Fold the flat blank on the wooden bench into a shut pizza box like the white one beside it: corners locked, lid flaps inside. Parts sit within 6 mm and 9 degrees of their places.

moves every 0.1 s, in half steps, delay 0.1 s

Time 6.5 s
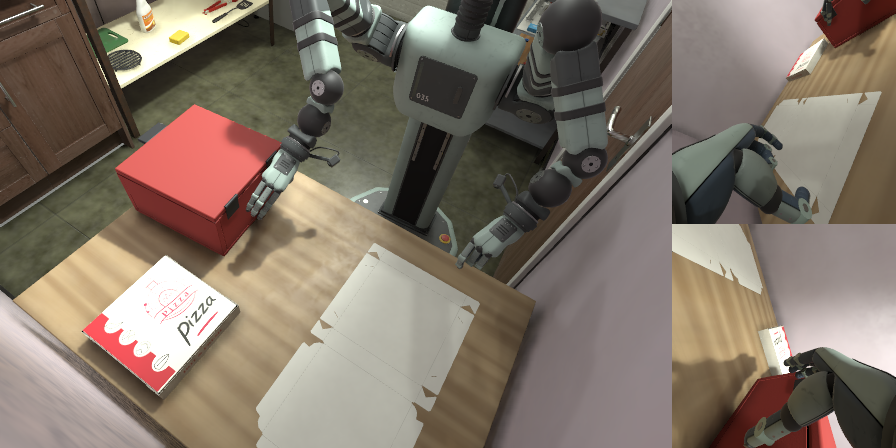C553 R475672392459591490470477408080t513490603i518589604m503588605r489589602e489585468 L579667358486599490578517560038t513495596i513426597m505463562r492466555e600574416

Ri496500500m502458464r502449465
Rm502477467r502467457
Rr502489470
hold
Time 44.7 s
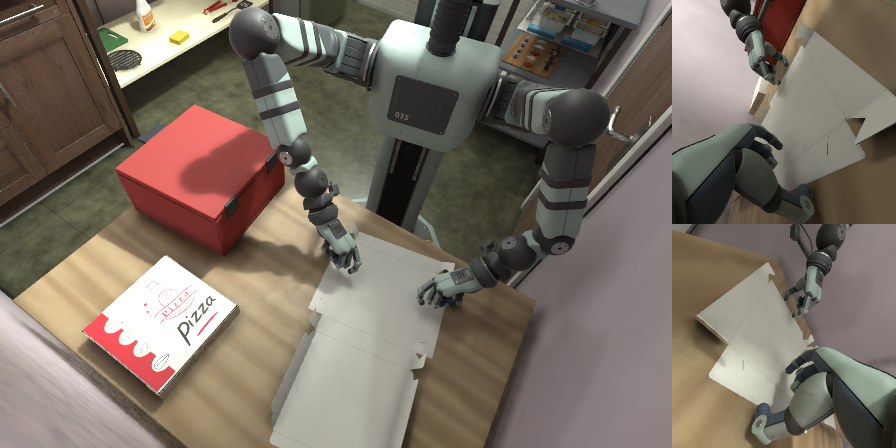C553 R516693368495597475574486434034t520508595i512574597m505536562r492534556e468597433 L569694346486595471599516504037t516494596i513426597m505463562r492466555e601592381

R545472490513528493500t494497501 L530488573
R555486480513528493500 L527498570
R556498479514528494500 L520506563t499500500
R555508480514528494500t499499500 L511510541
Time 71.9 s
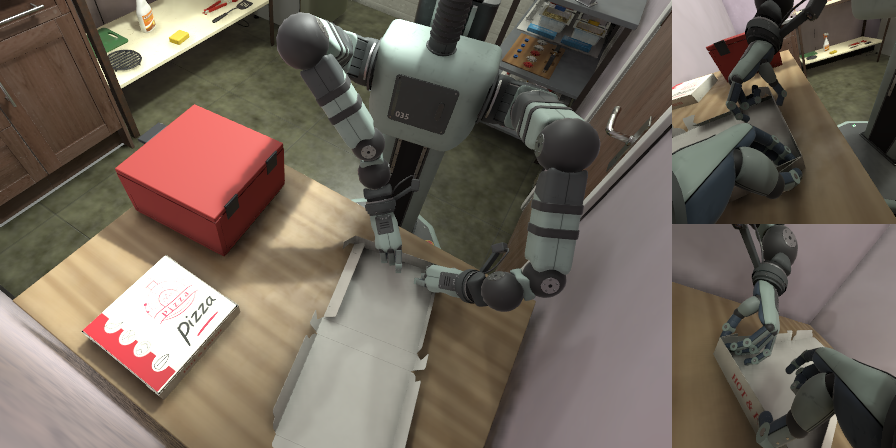C553 R547688369530594485503483401038t513505596i512574597m505536562r492534556e491593421 L571692362522586545596488476004t513473603i517457603m504455604r493424601e600603375

Lt501501501i500505499m501511494
Lt501499500i500506497m502511493
Lt501497499i500506497
Lt501496499
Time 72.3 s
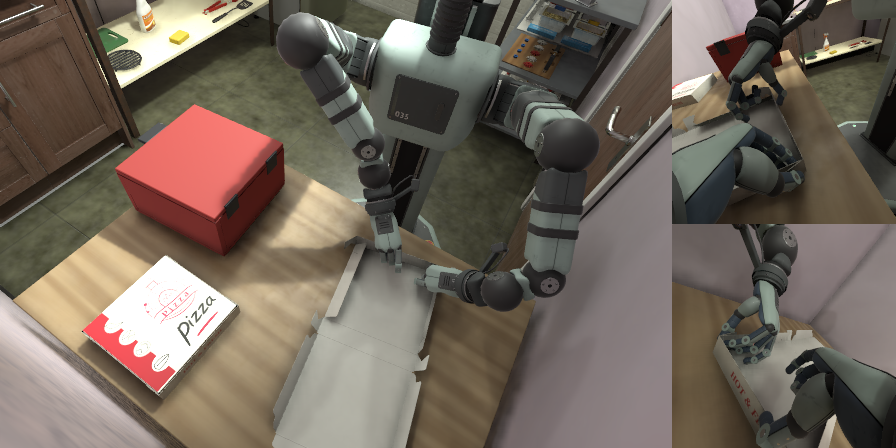C553 R547688369530594485503483401038t513504595i512574597m505536562r492534556e491593421 L570692362522586545596488476003t513475605i517461602m502458602r492427601e600603375

Rt499500501 Lt501496499i500503498m502508494
Li499501498m501506495
Lt502489499i499502498m501508494
Rt500501500 Lt503481495i499503497m502509493
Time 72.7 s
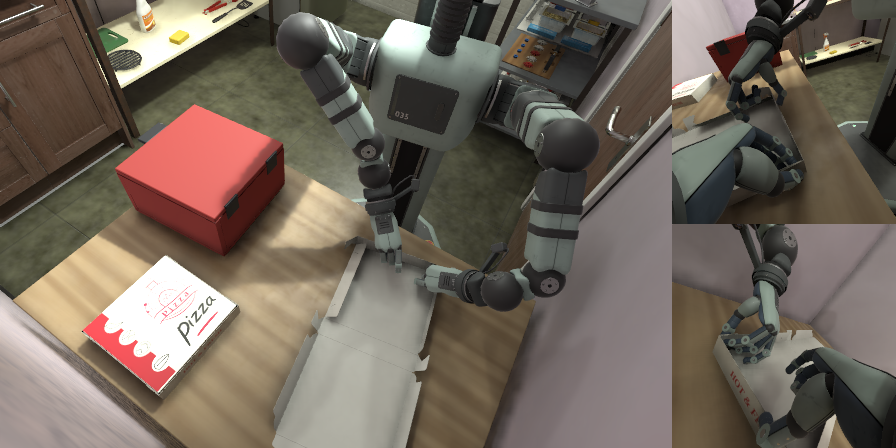C553 R547688369530594485503483401038t512504596i512574597m505536562r492534556e491593421 L571692362522586545596488476000t513473604i517462600m502459601r492427601e600603375

Lt503482495i499505496m502510492
Lt503484495i500507495m500510492
Lr498496501
hold
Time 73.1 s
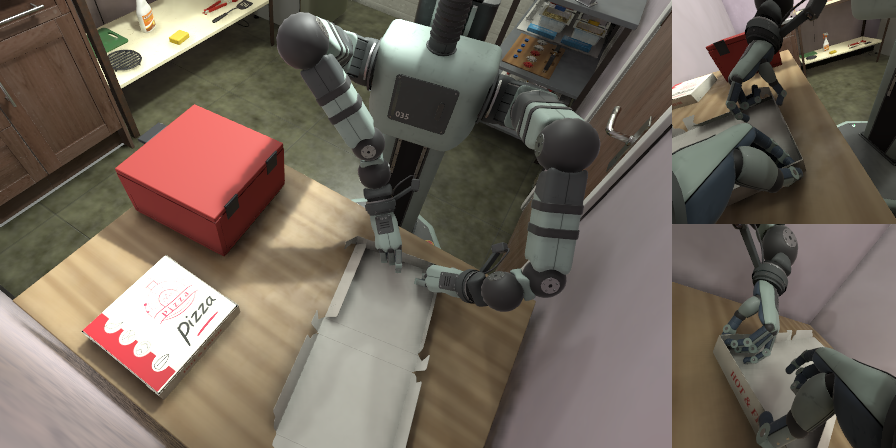C553 R547688369530594485503483401038t512505596i512574597m505536562r492534556e491593421 L571692362523586545596487476000t514471605i515462599m504459601r492427601e600603375

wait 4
Rt500499500
Rt500498503i501503504m500500506r500500502
Rt500494506i502508507m499507523r500499515
Rt500490507i504511507m498529538r499511536
Rt501488504i504510503m498547534r497545543
Rt502493502i503505501m500541518r498556529
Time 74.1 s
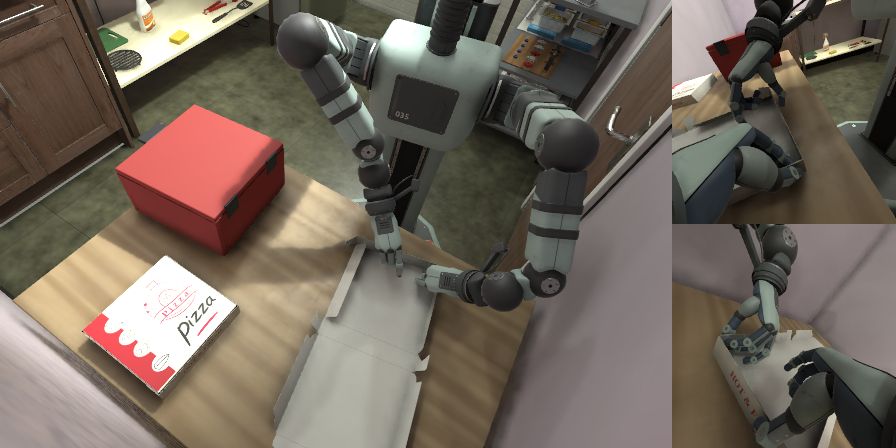C553 R547688369530594485503483401053t512498602i514583604m504544587r491533574e491593421 L571692362523586545596488476000t514471605i515462599m504459601r492427601e600603375

Rt500497500i502502500m501526504
Rt499499500m500512500r500516499
Rm500506500r500506499
hold
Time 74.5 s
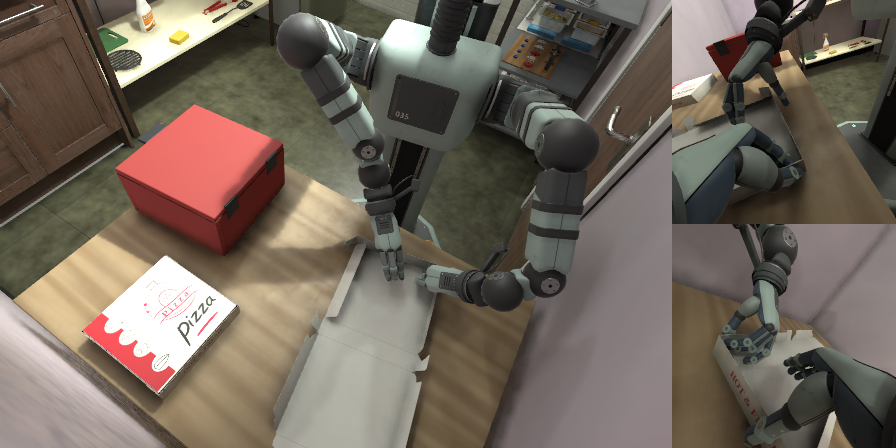C553 R547688369530594485503483401080t513491604i518588605m503587605r489587603e491593421 L571692362523586545596488476000t514471605i515462599m504459601r492427601e600603375

hold
R497488503500486506500t500502501i500498501m500498500r500498499 L503502503
R493476504499472510500t500505501i500495500m500494499r500494499 L503500503
R486474506499468510500t500508501i500492500m500491500r500492500
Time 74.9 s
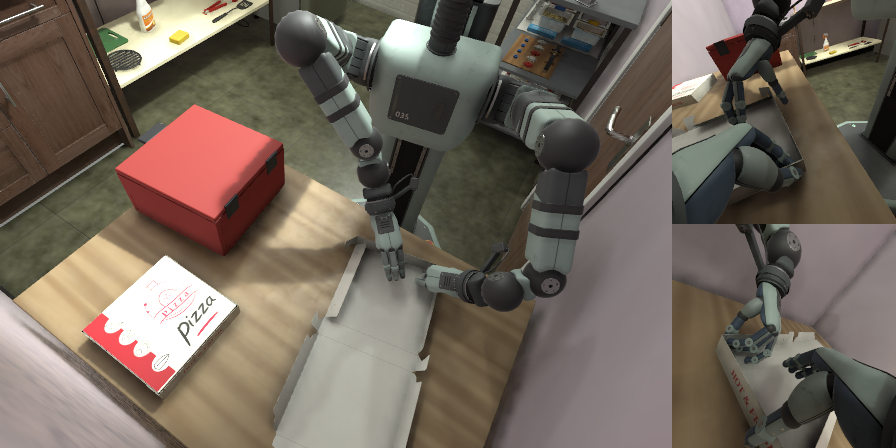C553 R547686370528595487510484402080t512491604i518586605m503588605r489588602e490593421 L571691362523586546596488476000t514471605i515462599m504459601r492426601e600603375

R480478509499466510500t500511501i500490500m500490500r500490500 L500500503
R479482510499466510500i500490500m500490500r500490500
R478486512499466510500t500506499i500495500r500494500
R478490512500466511500t500505499i500496500m500495500r500495500
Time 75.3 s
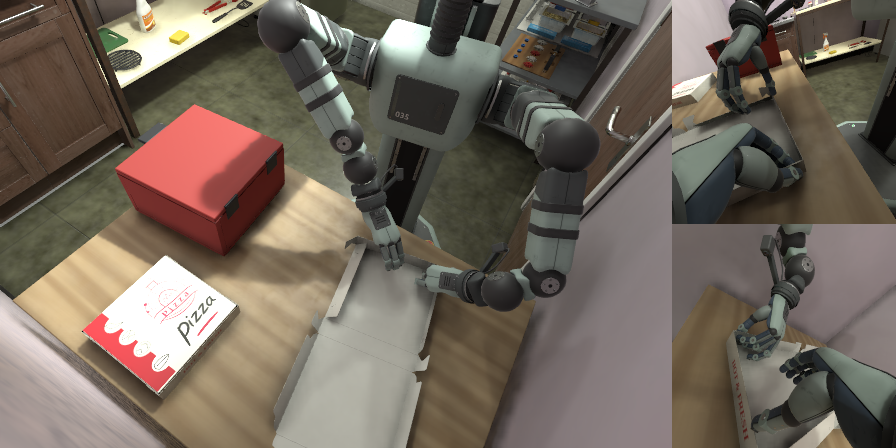C553 R543682371524597492536484408059t512503606i518573606m503576605r489576602e482590427 L571691362523586546596487476000t513471605i515462599m504459600r492427601e600603375

R475492512500466511500t500498500i500499500m500499500r500496500
R475494512499466510500t500506500i500494500m500496500e474504516 L503500503
R473496513499466510500t500499500i500499500m500499500r500499500e476506513
R473498513499466510500t500501499m500498500r500499500e485502510
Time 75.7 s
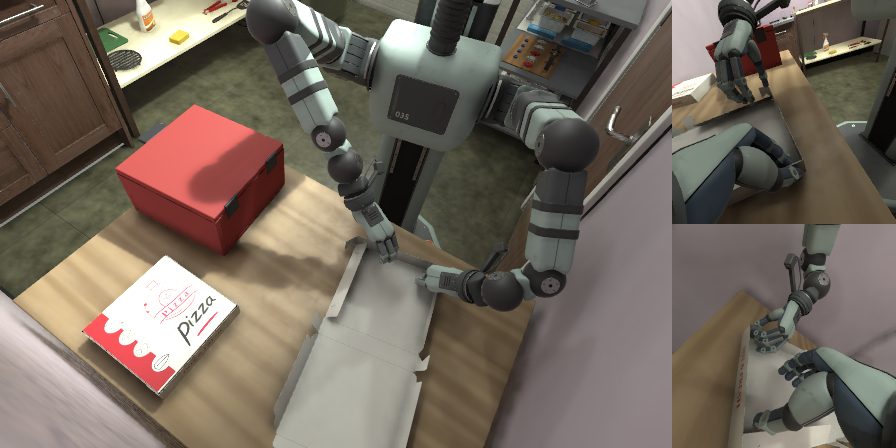C553 R537681374517598497559487420052t512506605i518569606m504572605r489571602e476590432 L571691362523586546596487476000t513471605i515462599m504459600r492427601e600603375

R475498512499466513500t500502499e490500507
R478500512499466513500t501510500i500494500m500497500
R476502513500466511500t500501500i500500499m500499500
R476506513499468510500t500499500i500501500
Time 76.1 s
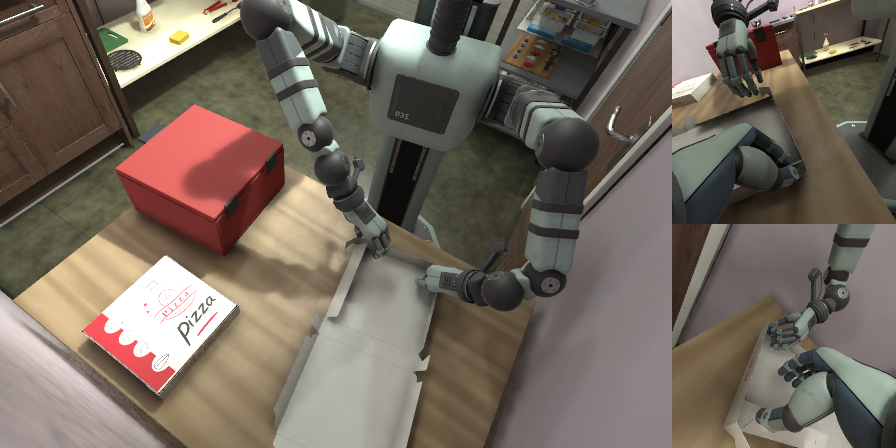C553 R532681376509600499578492438045t513511605i518567606m504570605r489571602e474590434 L571691362523586546596487476000t513471605i515462599m504459600r492427601e600602375

R478510512499468510500t500497500m500501500
R482516510500466511500t500499500
R487524507499468510500
R494540506499480507500
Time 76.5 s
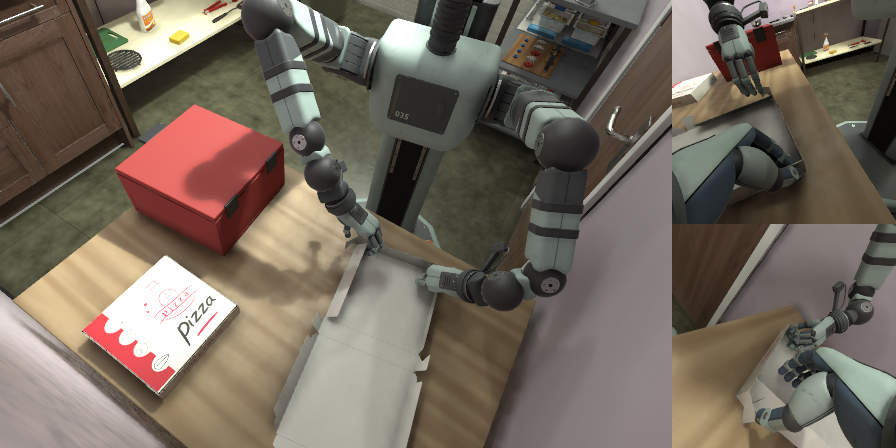C553 R527684378502600500591498460049t513508605i518570606m504570605r489571602e474590433 L571691362523586546596487476000t513471605i515462599m504459600r492427601e600602375

R499550504
R500536503
hold
hold
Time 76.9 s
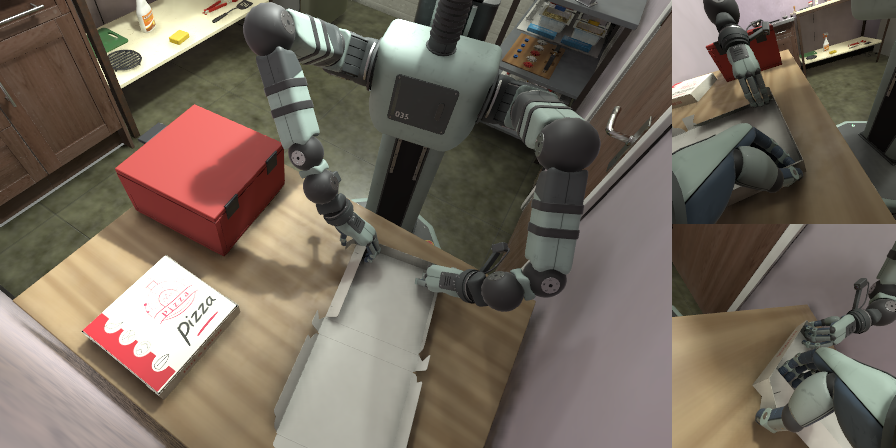C553 R526692378500600500594500465049t513508605i518570606m504570605r489571602e476594429 L571691362523586546596487476000t513471605i515462599m504459600r492427601e600602375

L500500503
Rt500502500i500499500m500498500r500498500 Lt503488496i501505497m500504496r499497500
Rt500505500i500495500m500495500r500495500 Lt501496499i500502499m500501499r500499500
R499498501r500495500 Lt500501500i500499500m500500501
R497498503t500505500i500495500m500495500r500495500 L500498503m500499500
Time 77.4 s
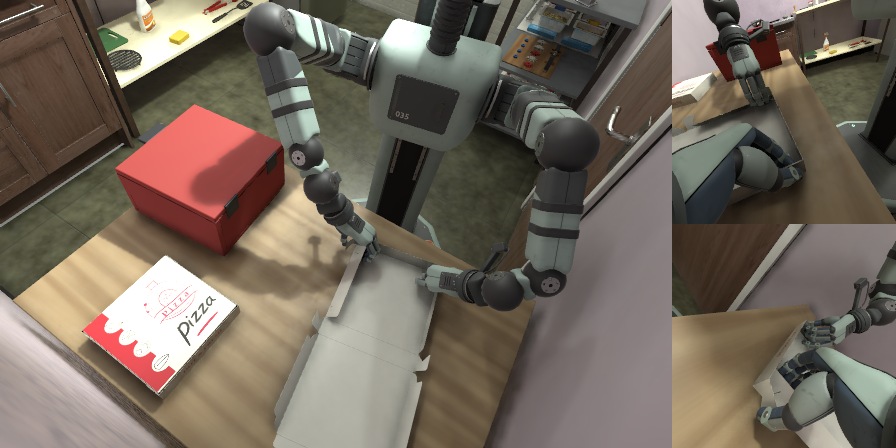C553 R526691379500600500594500465044t513511605i518567606m504567605r489567602e476594429 L571691362523586546596487476000t513471605i515461600m504459600r492426601e600602375

R497500503t500504500i500495500m500495500r500495500 Lt500501500i500499500m500499500r500498500
R497500503t500504500i500494500m500495500r500495500 Li500499500m500499500
Rt500504500i500494500m500495500r500495500 L501498501t500503499i499497500m500497500r500496500
R499498504t500504500i500494500m500495500r500495500 Lt500507499i499488503m500492502r499492500
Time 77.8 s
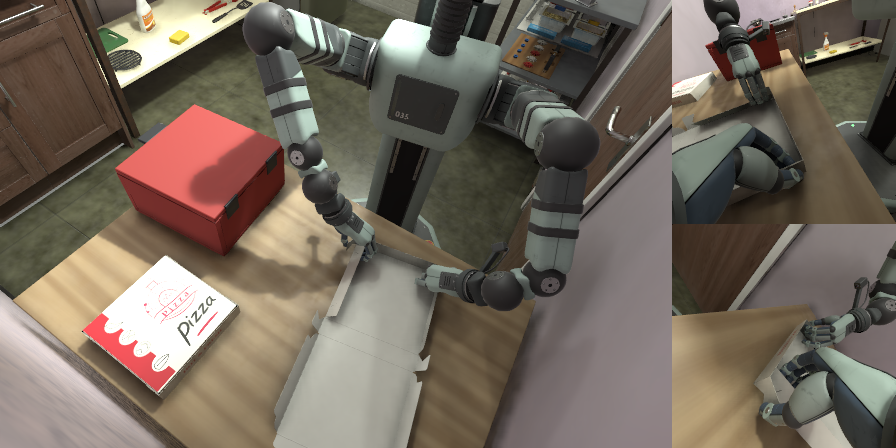C553 R526692379500600500594500465033t513516605i518561606m504561605r489562602e475594429 L571691362524586546596486476002t513473605i515460600m504457601r492425601e600602375

R499498504t500504500i500494500m500495500r500495500 L500494503497500500500t500509499i500481504m500487503r498490501
Rt500505500i500494500m500495500r500495500 L499478501486506503500t500510500i500479505m500488503r498488501
R497500503t500505500i500494500m500495500r500495500 L497464500473510508500t500511500i500481503m500486502
Rt500505500i500494500m500495500r500495500 L494458494466512509500t500511500i501484501m500485501r499495500
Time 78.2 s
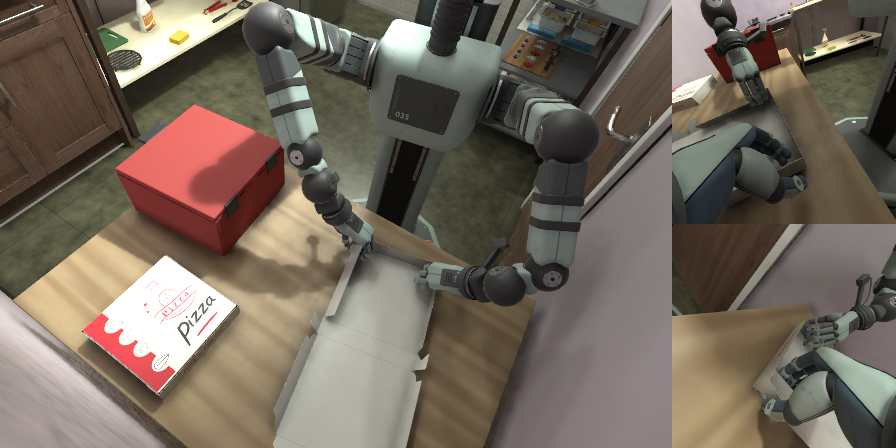C553 R525692379500600500594500465021t513520605i518554606m504555605r489556602e475594429 L571688361523589539596486474029t513483604i515440605m504443604r490412602e599599377

R499498504t500505500i500493500m500495500r500495500 L493460487468512508500t500511500i501486500m500485501e467460538
Rt500505500i500493500m500495500r500495500 L492468479469512509500t500510500i501489500m500488500
Rt500501500i500493499m500495500r500494500 L491474472468514511500i502494500
Ri500499499m500495500r500494500 L488480469466512509500i502499500r500501500
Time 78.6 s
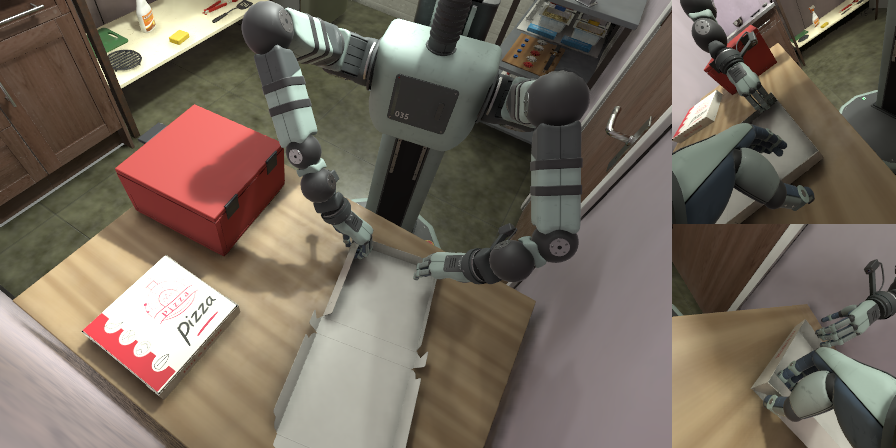C553 R525691379500600500594500465010t513525605i518547606m504549605r489550602e475594429 L569681357519597515594486469059t513496605i516423605m504426605r489409602e592589385

Rm500495500r500494500 L488486469466512509500
Rt500504499i500499500m500499500r500495500 L489492468466512509500i501502500
Rt501514496i499492498m500498498r501497499 L489496465468512508500i500501500
Rt502524492i499486495m500496497r501495498 L488500466468512508500
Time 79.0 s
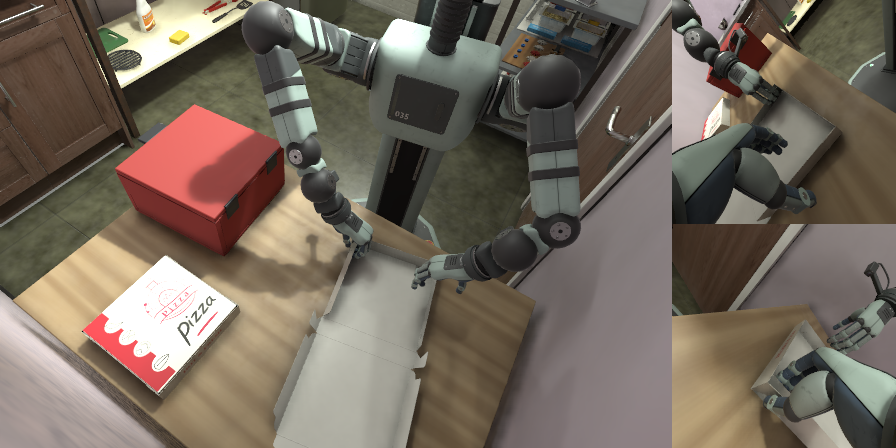C553 R525691379500600500594500465007t513525605i518545606m504545605r489544603e475594429 L566679348512599488592484465062t513498605i518423605m504424605r489410602e588586390

Rt503528487i499484492m500494496r501494497 L488502466466512509500
Rt502522489r500496498 L488504466466512509500
Rt502522490i498484492m500495498 L489506465466512509500
L491508466468512511500
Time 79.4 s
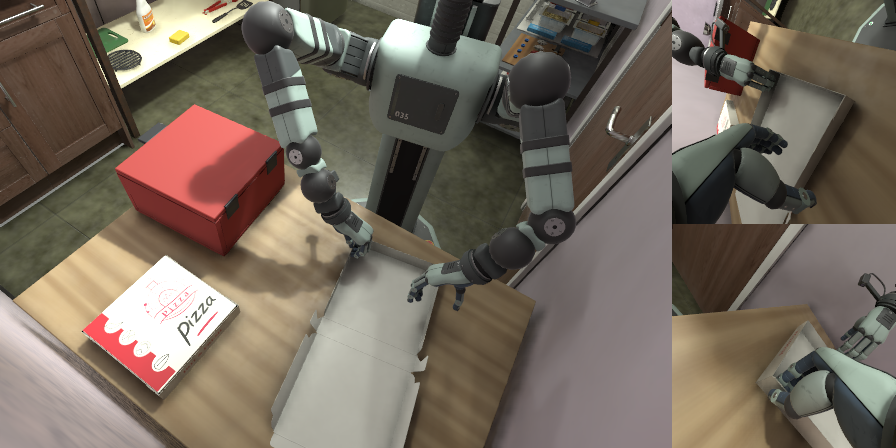C553 R525691379500600500594500465000t513533603i517541604m503542603r489542602e475594429 L563679340504593464590481460062t513498605i518423605m504424605r489410602e585586392

L489510468469512509500
Rr501497499 L488510466468512508500
L488512466466512509500r500501500
L489514468466512509500r500502500
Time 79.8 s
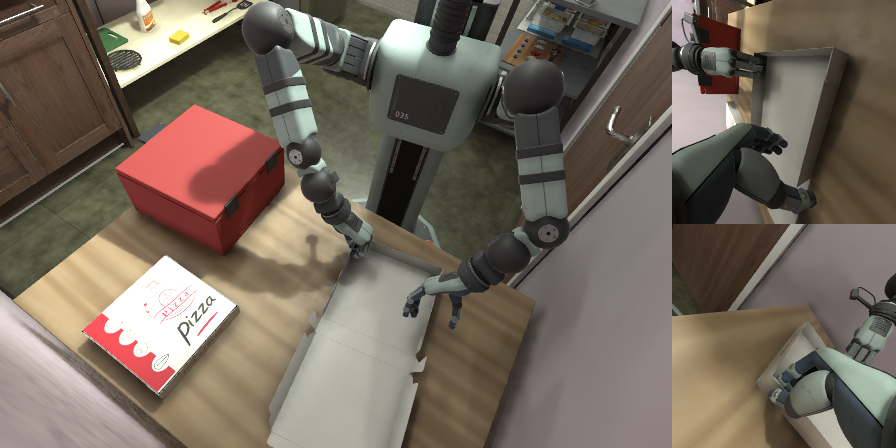C553 R525691379500600500594500465000t513533603i518541605m503542604r489541602e475594429 L561681332495584446588478457062t513498605i518423605m504424605r489410602e583588391

L491514469469512509500r500503500
L495508482480508506500r500503500
L498502496
Lr500502500
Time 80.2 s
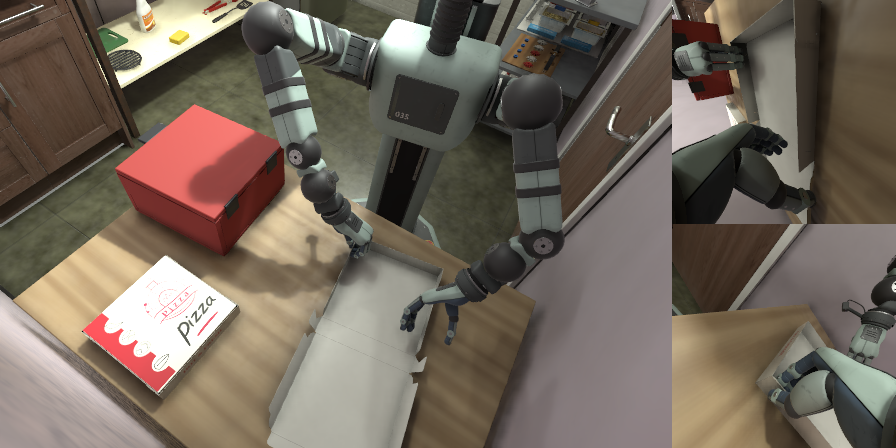C553 R525692379500600500594500465000t513533603i518541605m503542604r490541602e475594429 L558683325485570430586474455062t513498605i518423605m504424605r490414602e584592387

Lr500503500
Lr500503500
Lr500503500
L500500500r500503500
Lr500503500
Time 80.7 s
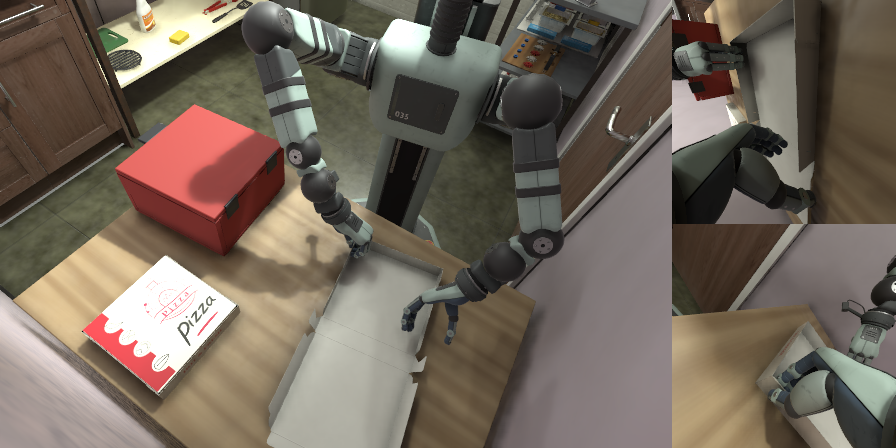C553 R525691379500600500594500465000t513533603i518541605m503542604r490541602e475594429 L558683325485570430586474456062t513498605i518423605m504424605r490417602e584592387

L500500500r500503500
Lr500503500
Lr500503500
hold
